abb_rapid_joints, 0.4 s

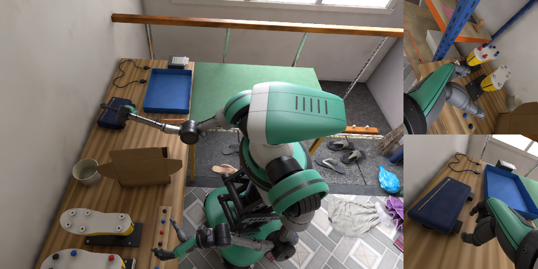R joints 56 12 21 63 -47 -95 93, 579 -561 78, 28 -18 -94, -52 -85 1, 32, tips 15 15 124, 15 79 126, 6 43 74, -10 40 66, -22 39 59. L joints 9 15 -3 136 20 -68 93, 521 141 180, 54 -78 -33, -74 -62 27, 96, tips 15 12 123, 21 -106 124, 4 -106 125, -13 -107 122, -28 -104 102. Torso joints 219. Base. Camera 501 405 1094, -23 -57 -79, -94 33 3
T_ROB_R: MoveAbsJ [56.1,12.5,20.6,63.4,-47.0,-94.5,92.7], vmax, fine, tool0;
T_ROB_R: g_MoveTo 31.5;
T_ROB_R: Set_thumb [15.2,14.7,124.2];
T_ROB_R: Set_index [15.2,79.0,125.7];
T_ROB_R: Set_middle [6.0,43.4,74.5];
T_ROB_R: Set_ring [-9.7,40.1,65.7];
T_ROB_R: Set_little [-21.6,38.8,59.4];
T_ROB_L: MoveAbsJ [9.0,15.4,-2.7,135.9,19.6,-68.4,92.8], vmax, fine, tool0;
T_ROB_L: g_MoveTo 96.0;
T_ROB_L: Set_thumb [15.0,12.0,123.1];
T_ROB_L: Set_index [21.1,-105.6,124.2];
T_ROB_L: Set_middle [4.0,-106.2,125.3];
T_ROB_L: Set_ring [-12.6,-106.9,121.5];
T_ROB_L: Set_little [-28.1,-104.4,102.2];
Set_torso [219.4];
Set_base [0.0,0.0,0.0];

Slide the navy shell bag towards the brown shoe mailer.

T_ROB_R: MoveAbsJ [56.3,12.6,20.7,62.0,-46.9,-93.7,93.3], vmax, fine, tool0;
T_ROB_R: g_MoveTo 31.7;
T_ROB_R: Set_thumb [15.3,14.6,124.2];
T_ROB_R: Set_index [15.3,79.1,125.7];
T_ROB_R: Set_middle [6.1,44.0,74.1];
T_ROB_R: Set_ring [-9.7,40.1,65.9];
T_ROB_R: Set_little [-21.5,39.3,59.1];
